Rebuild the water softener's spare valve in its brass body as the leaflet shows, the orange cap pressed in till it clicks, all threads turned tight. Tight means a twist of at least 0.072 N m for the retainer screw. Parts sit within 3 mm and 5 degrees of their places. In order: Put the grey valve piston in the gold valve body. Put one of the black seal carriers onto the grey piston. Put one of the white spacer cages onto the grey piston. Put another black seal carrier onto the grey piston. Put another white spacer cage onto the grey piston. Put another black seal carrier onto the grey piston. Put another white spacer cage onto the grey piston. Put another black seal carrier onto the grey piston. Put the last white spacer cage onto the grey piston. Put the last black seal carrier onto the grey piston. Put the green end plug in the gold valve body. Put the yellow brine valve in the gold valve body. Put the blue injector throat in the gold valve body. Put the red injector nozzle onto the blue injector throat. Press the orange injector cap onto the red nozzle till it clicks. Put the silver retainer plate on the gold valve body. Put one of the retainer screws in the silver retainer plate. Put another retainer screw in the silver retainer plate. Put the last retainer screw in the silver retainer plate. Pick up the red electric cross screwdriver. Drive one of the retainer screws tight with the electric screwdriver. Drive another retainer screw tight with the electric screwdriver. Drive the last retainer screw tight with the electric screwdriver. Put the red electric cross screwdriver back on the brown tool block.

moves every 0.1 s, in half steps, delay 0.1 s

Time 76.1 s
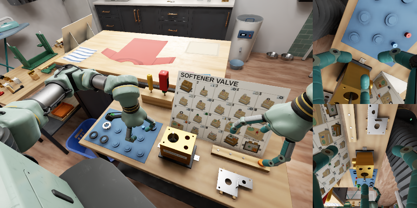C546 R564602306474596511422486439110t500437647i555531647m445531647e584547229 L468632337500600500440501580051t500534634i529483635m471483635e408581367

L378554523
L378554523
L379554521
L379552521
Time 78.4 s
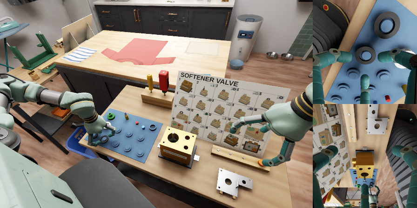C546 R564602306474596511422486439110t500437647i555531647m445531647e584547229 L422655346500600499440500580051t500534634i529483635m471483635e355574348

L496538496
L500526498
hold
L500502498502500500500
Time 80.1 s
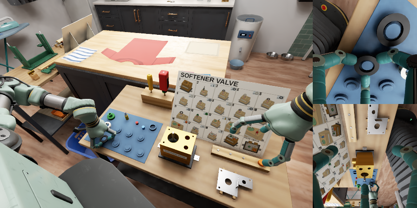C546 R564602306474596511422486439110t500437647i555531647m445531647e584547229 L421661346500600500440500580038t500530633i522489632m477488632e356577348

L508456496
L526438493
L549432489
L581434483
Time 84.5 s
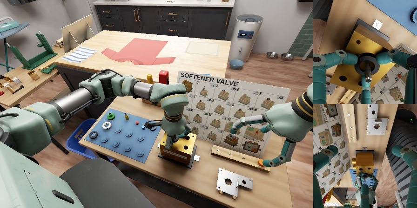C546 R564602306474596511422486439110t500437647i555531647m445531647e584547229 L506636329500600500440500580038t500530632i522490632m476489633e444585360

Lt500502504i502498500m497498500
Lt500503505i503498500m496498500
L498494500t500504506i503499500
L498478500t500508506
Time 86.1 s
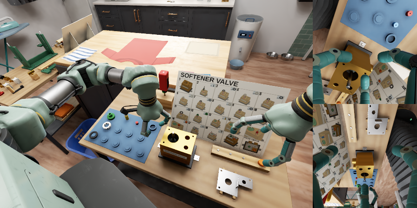C546 R564602306474596511422486439110t500437647i555531647m445531647e584547229 L483626339500600500440500580051t500533635i529483635m470483635e423577367

L377550551
L379550551
L379550551
L379550551
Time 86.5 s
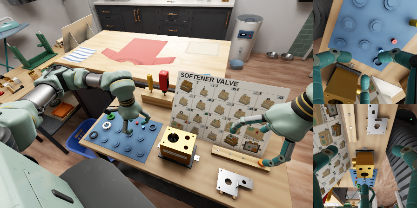C546 R564602306474596511422486439110t500437647i555531647m445531647e584547229 L463635348500600500440500580052t500533635i529483635m470483635e398580366

L379550551
L379550551
L379550551
L381548549
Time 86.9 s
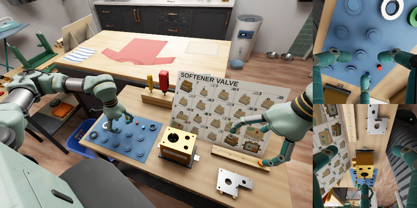C546 R564602306474596511422486439110t500437647i555531647m445531647e584547229 L442644357500600500440500580052t500533635i529483635m470483635e374579359

L389544546
L410536537
L432526526
L461514514
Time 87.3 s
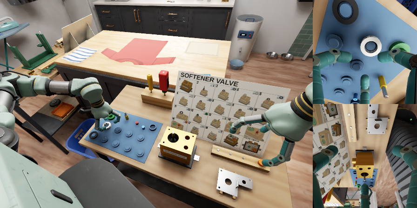C546 R564602306474596511422486439110t500437647i555531647m445531647e584547229 L424652365500600500440500580052t500534635i529483635m470483635e359574351

hold
L496498500
hold
hold
L500510498
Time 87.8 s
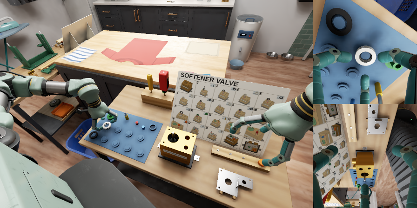C546 R564602306474596510422486439110t500437647i555531647m445531647e584547229 L421653366500600500440500580052t500534635i529483635m470483635e356572349

L498524496
L498534496
L498534496
L498522498
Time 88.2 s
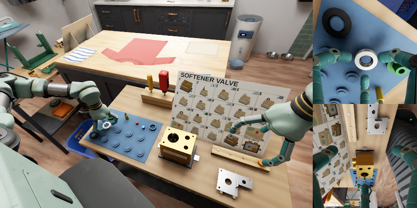C546 R564602306474596511422486439110t500437647i555531647m445531647e584547229 L421657366500600500440500580052t500534635i529483635m470483635e356574349

hold
hold
hold
Lt500496498i496502498m504502498
Lt500488498i489506498m511506498
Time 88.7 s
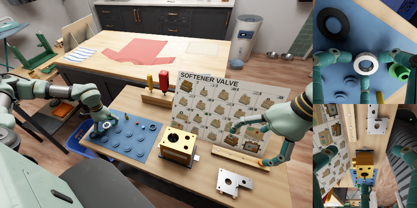C546 R564602306474596511422486439110t500437647i555531647m445531647e584547229 L420660366500600500440500580051t500533635i529483635m470483635e357575349

hold
Li495503499m505503499
Lt500506500i498501498m502501498
Lt500504499i495503496m505503496
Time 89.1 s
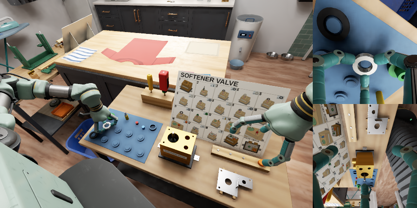C546 R564602306474596511422486439110t500437647i555531647m445531647e584547229 L420660366500600500440500580038t500526634i523486634m476486634e357575349

Lt500500498i492505495m508505495
Lt500496498i494504497m506504497
L500494498t500494496
L504476496
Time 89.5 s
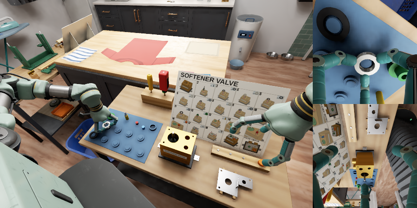C546 R564602306474596511422486439110t500437647i555531647m445531647e584547229 L420660366500600500440500580036t500530633i521488632m479488631e357575349

L512456493i496504498
L535442484m504504498
L558438473t500496498
L588440459
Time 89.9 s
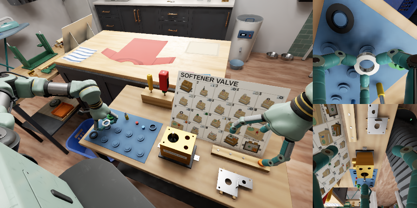C546 R564602306474596511422486439110t500437647i555531647m445531647e584547229 L424653365500600500440500580036t500529632i521488632m479488632e357574349

L607444450
L621446445i496505498m503505498e609532556
L625446445
L625446443
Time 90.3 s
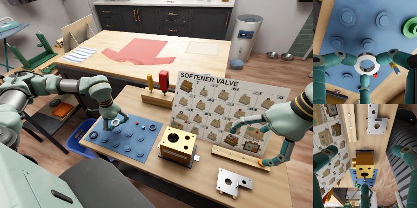C546 R564602306474596510422486439110t500437647i555531647m445531647e584547229 L441644357500600500440500580036t500530632i521488632m479488632e368578356

L623446443
L624446441
L623448443
L623448443
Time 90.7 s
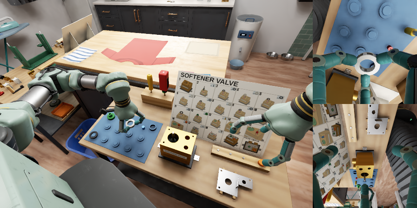C546 R564602306474596510422486439110t500437647i555531647m445531647e584547229 L463635348500600500440500580036t500530632i521488632m479489632e391581365

L623448443
L623446443i497505498m502504499
L621446443
L619448445
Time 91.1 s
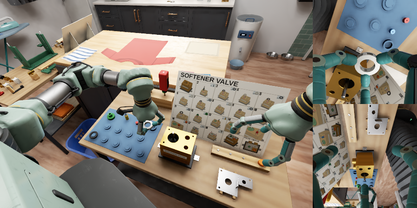C546 R564602306474596511422486439110t500437647i555531647m445531647e584547229 L484627339500600500440500580036t500530632i521489632m479489632e417580367

L611452448
L593466455
L570486466
L543514478
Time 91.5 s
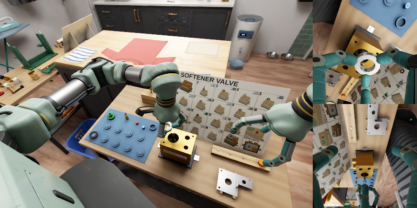C546 R564602306474596511422486439110t500437647i555531647m445531647e584547229 L502620331500600500440500580036t500530632i521489632m478489632e440575364

L523538489
L506556496
L500562500
L496560500
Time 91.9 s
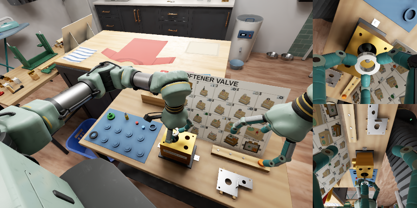C546 R564602306474596511422486439110t500437647i555531647m445531647e584547229 L507626329500600500440500580036t500530632i521489632m478489632e446578361

L496552500
L496532498
hold
L498502500
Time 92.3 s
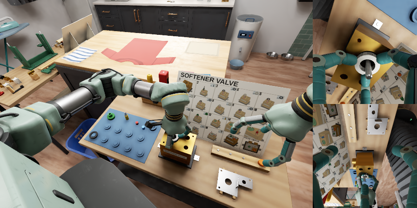C546 R564602306474596511422486439110t500437647i555531647m445531647e584547229 L507635329500600500440500580036t500530632i521489632m478489632e445584360

hold
L498498500
hold
hold
L496496500
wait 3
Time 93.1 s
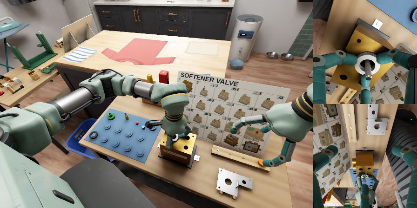C546 R564602306474596511422486439110t500437647i555531647m445531647e584547229 L507635329500600500440500580036t500530632i521489632m478489632e444585360

Lt500496499i498504499
L496496500t500499500i499501500m501501500
Lt500501501i501500500m499500500
L498498500t500502502i502499500m498499500
L498498500t500503504i503498500m497498500
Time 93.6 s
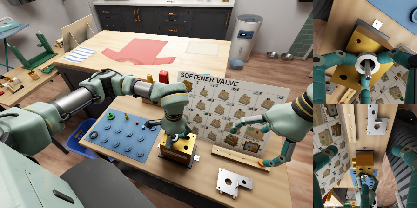C546 R564602306474596511422486439110t500437647i555531647m445531647e584547229 L506635329500600500440500580038t500532633i522488632m478489632e444585360

L498494500t500503505i503498500m496498500
L496474498t500501503i506497502m494496502
L496454498t500505503
L492430500t500500499i504497502
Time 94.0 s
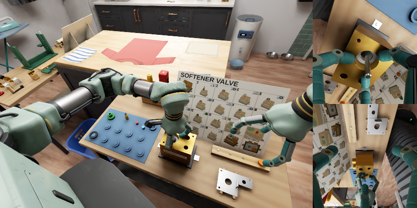C546 R564602306474596511422486439110t500437647i555531647m445531647e584547229 L507633329500600500440500580047t500534638i526486633m473486633e444584361

L484422503t500498497m498498501
L474436505t500497497
L463460508500498500500t500499498
L449484509
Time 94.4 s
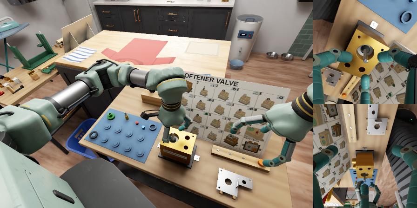C546 R564602306474596511422486439110t500437647i555531647m445531647e584547229 L504622330500600500440500580051t500533635i529484635m471484634e444576363

L433498516t500501500
L409512521500498502500
L388524526
L374534527500496500500
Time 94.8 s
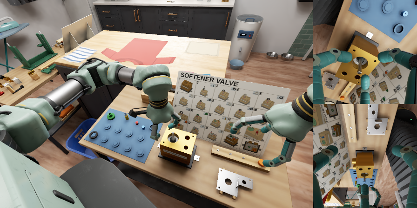C546 R564602306474596511422486439110t500437647i555531647m445531647e584547229 L493622333500600501439500579051t500534635i529484635m470483635e435576365

L370540529
L370544529500496500500
L372546529
L372546529500496502500
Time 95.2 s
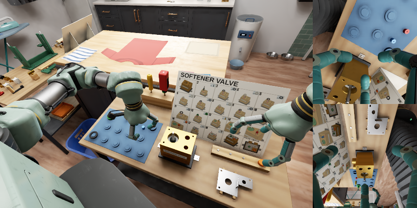C546 R564602306474596511422486439110t500437647i555531647m445531647e584547229 L471629338501600500437500578051t500534635i529484635m470483635e412580367

L372546529
L372546529500496500500
L372546529
L372546529500496500500
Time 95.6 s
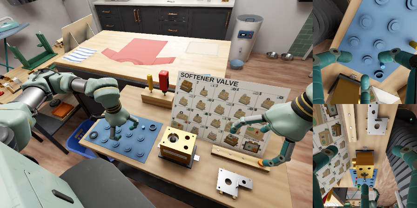C546 R564602306474596511422486439110t500437647i555531647m445531647e584547229 L450637343500600500436500577051t500534635i529484635m470483635e386581363

L372546529
L372546529
L374546529500498502500
L378544527500496500500
